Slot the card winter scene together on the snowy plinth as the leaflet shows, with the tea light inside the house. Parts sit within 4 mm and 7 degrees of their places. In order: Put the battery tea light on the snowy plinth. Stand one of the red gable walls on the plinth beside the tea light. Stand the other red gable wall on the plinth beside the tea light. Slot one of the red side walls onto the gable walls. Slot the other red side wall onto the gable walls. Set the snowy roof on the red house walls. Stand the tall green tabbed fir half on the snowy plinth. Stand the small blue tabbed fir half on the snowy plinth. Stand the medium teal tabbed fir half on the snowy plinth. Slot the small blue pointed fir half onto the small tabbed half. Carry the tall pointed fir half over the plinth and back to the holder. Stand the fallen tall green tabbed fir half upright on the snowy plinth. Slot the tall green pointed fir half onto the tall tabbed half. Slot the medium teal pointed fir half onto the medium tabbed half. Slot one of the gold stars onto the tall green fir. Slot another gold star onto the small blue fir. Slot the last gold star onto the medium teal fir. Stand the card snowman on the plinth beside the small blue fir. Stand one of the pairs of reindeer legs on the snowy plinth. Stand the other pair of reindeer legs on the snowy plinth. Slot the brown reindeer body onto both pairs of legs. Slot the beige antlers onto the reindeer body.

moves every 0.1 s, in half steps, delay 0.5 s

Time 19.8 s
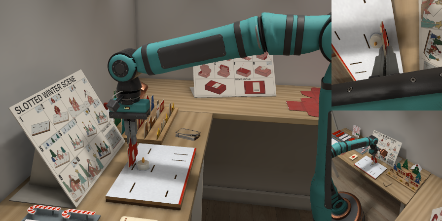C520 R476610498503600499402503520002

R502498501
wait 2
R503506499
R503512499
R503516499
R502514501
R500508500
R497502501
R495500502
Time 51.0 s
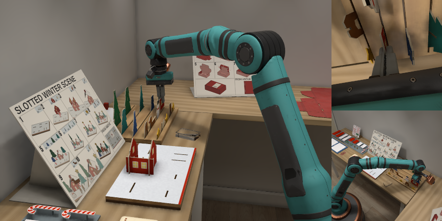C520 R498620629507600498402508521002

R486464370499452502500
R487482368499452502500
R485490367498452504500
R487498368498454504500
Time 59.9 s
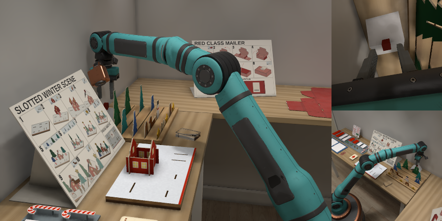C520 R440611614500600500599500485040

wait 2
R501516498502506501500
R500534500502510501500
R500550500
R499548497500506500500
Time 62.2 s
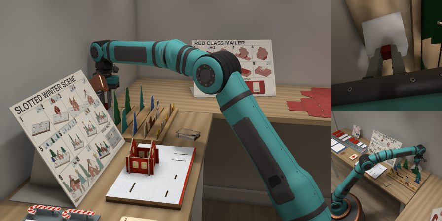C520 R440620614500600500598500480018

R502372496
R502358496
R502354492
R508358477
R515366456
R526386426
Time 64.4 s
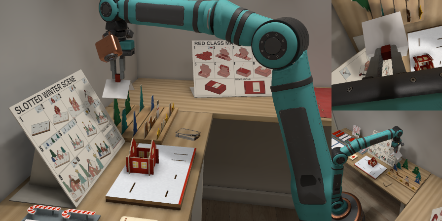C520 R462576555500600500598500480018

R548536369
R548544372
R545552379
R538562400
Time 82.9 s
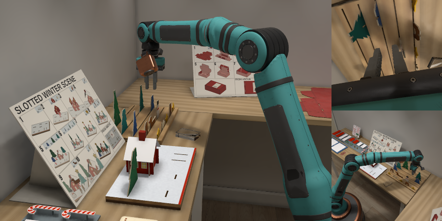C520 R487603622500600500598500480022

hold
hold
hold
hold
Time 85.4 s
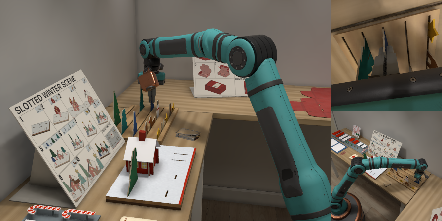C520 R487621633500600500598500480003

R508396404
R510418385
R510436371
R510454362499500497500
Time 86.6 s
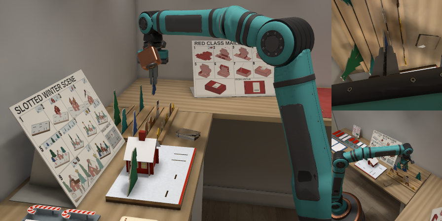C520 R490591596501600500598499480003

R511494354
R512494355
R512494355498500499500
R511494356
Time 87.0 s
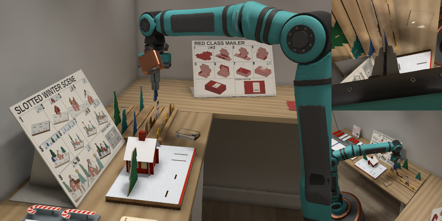C520 R493589569501600500598499480003

R510494355
R510494355
R511494356
R511496356498500499500
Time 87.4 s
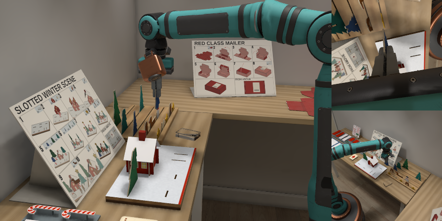C520 R495589545502600500598499480003

R511498356
R510502355
R510508355
R510514358
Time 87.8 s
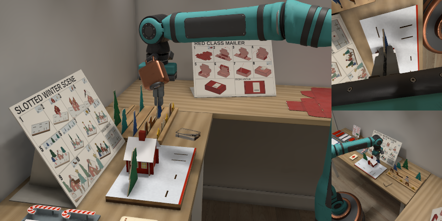C520 R497588521502600500598498480003

R511526361
R511540365496500498500
R509558373
R507582390
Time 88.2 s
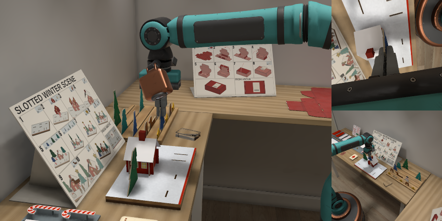C520 R499589497503600500598497479003

R504600412
R504604441
R503594465
R503564486
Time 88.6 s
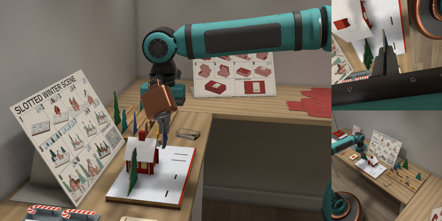C520 R501594475503600500598497479003

hold
hold
hold
hold
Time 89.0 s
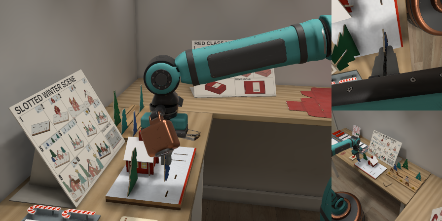C520 R502609461504600499598496479003

hold
hold
R501498503
hold
hold
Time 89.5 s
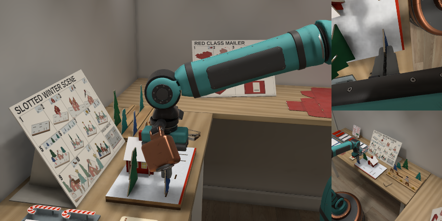C520 R502616460504600499598496480003

hold
R503498499
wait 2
R502506501
R502514501
R502518501
R502514501
R502508501
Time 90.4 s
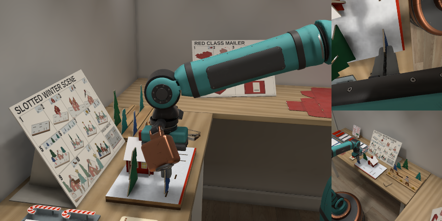C520 R502616460504600499598496480003

R499502502
R497500501
R495502502
R500504500501498503500
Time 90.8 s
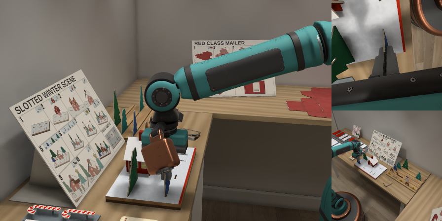C520 R502618460504600499598496480003

R504506500502500505500
R507508499502500508500
R505510498501500507500
R505506498
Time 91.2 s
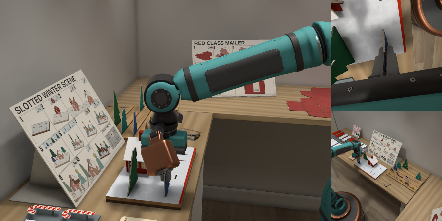C520 R501619460504600499598496479003

hold
R503500499
hold
hold
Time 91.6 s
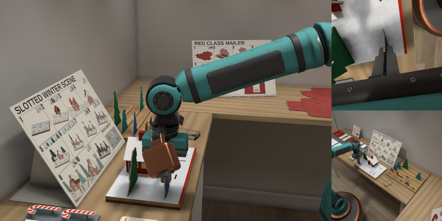C520 R502620460501600500598499480003

R503500499500500500510
R503500499500500500505
hold
hold
hold
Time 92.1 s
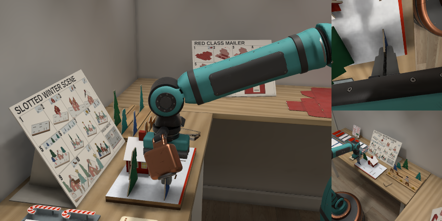C520 R502621460500600499598500480003

hold
hold
hold
hold
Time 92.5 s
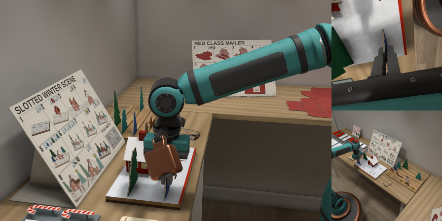C520 R502621460500600500598500480005

hold
hold
hold
hold
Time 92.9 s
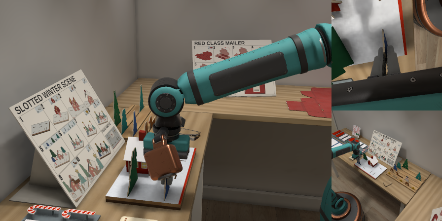C520 R502621460500600500598500480005

hold
hold
hold
hold
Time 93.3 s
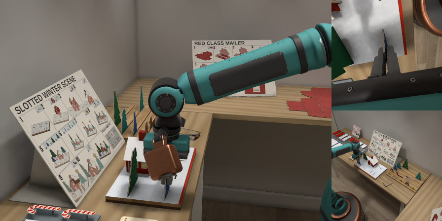C520 R502621460500600500598500480005

hold
R501470503500500500517
R499440506
R495406522
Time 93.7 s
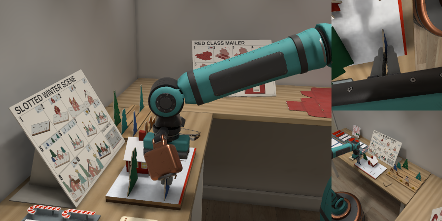C520 R502621460500600500598500480005

R487390541
R478394570
R470408595
R464432614
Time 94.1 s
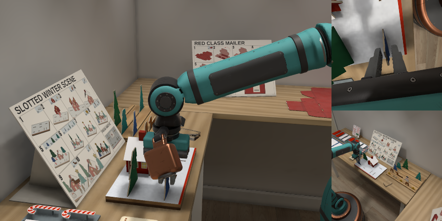C520 R502619460500600500598500480022

R460452626
R457470631
R457484636
R456494637
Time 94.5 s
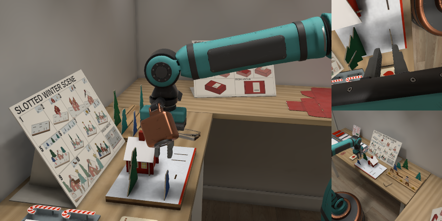C520 R500604466500600499598500480022

R456500637
R456506637
R456508637
R456510637
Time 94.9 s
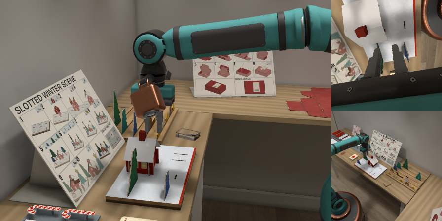C520 R492594488500600499598499480022

R457510636
R457510636
R455510635
R455512635
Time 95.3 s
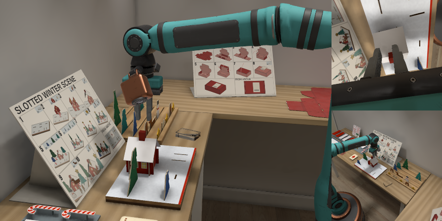C520 R484594510500600499598499480022

R455514635
R456516633
R458518629
R464522614
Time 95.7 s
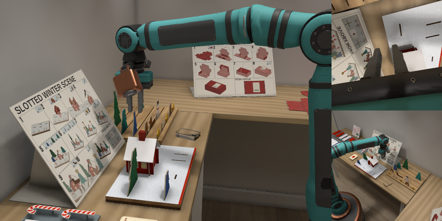C520 R476596532500600499598499480022

R470524593
R482518559
hold
hold
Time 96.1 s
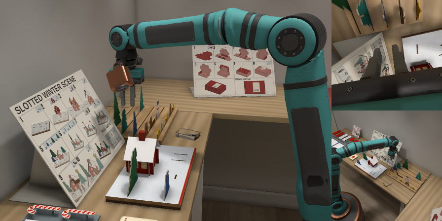C520 R468599555500600499598499480022

R501498498502500501500
hold
hold
R501524498
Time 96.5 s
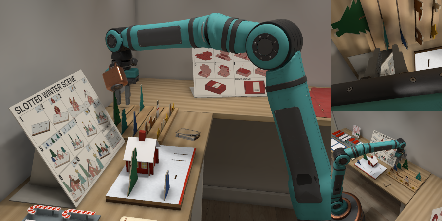C520 R463603570500600499598499480022

R501548498
R501570498502502501500
R501568498
R502546496
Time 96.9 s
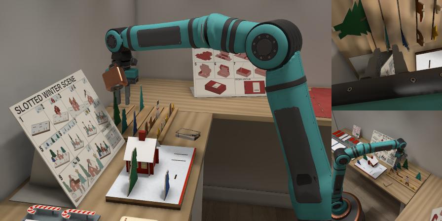C520 R463603570500600500598500480022

hold
hold
R501498498500500500478
hold
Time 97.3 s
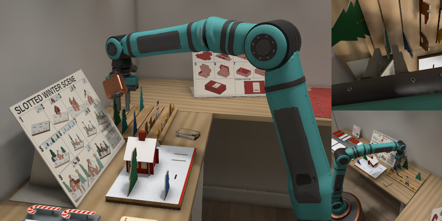C520 R463611570500600500598500480022

R501498498
hold
hold
hold
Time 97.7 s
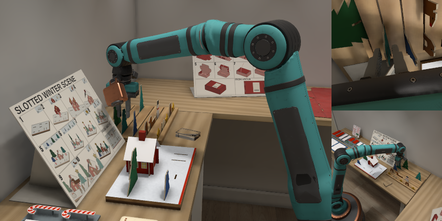C520 R463615570500600500598500479022

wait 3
R500498496
hold
hold
R501472498
R501444494
R499416477
R497408451
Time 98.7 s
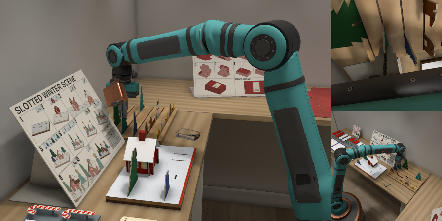C520 R463615570500600500598500479003

R497426417
R503452388499498497500
R518482373
R533504370
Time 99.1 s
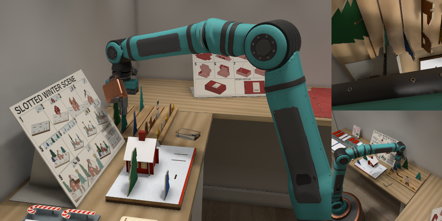C520 R462611569500600500598500479003

R555518377499500497500
R572524387
R590528401497500496500
R597532416
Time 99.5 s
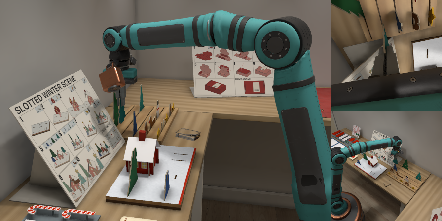C520 R462600556500600500598500480003

R593536436
R577538453
R548528474
R525516488
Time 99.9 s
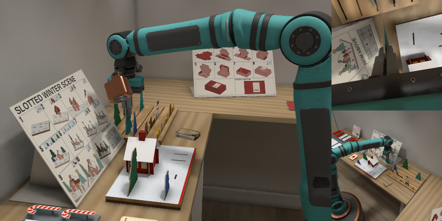C520 R472603536502600501598498480003

hold
hold
hold
hold
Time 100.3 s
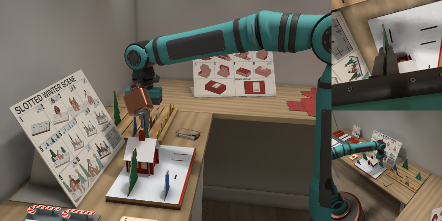C520 R486609526503600500598497480003

R503502499501500498500
R502510501
R502514501
R502514501
R500506500
R497502501
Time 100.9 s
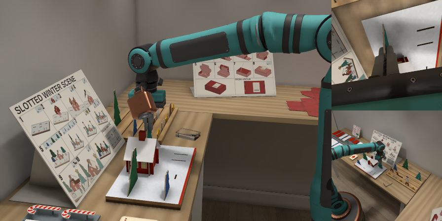C520 R488610525503600499598497480003

R494500499
R493500501
R498502499501500503500
R505504498501500507500
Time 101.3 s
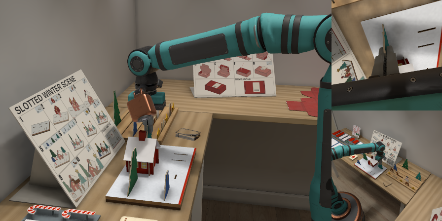C520 R488612525504600500598496480003

R508508498502500510500
R508510498
hold
hold
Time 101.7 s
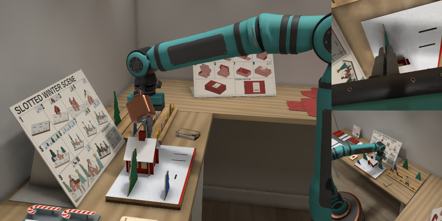C520 R487613525505600500598495480003

hold
hold
R503498499500500500510
R503498499500500500505
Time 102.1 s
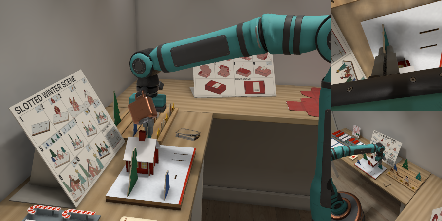C520 R488614525501600500598499480003

hold
R501498498
hold
hold
hold
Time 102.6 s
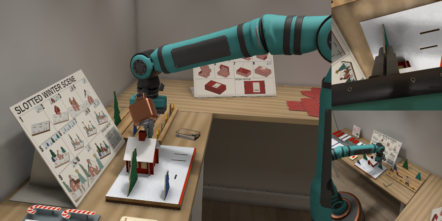C520 R488615525501600500598499480003

hold
hold
hold
R502474501502500501517
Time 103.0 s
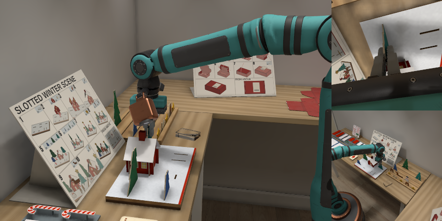C520 R488615525501600500598499480005

R499450506
R493420521
R487408541
R475418568
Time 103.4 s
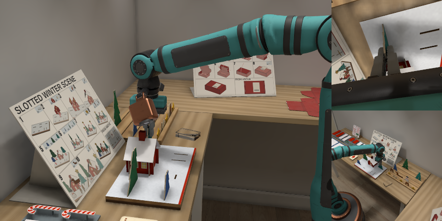C520 R488615525501600500598499480005

R468438589
R461468606
R459488614
R457506618500500500500
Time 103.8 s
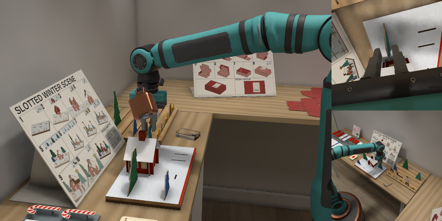C520 R488611526500600501598500480022

R459516614
R466524597
R474528574
R485522544
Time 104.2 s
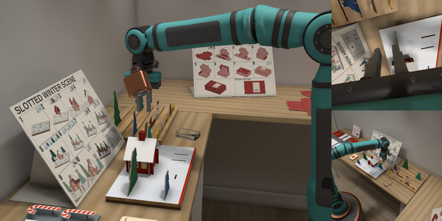C520 R483597539500600500598500480022

hold
hold
hold
hold
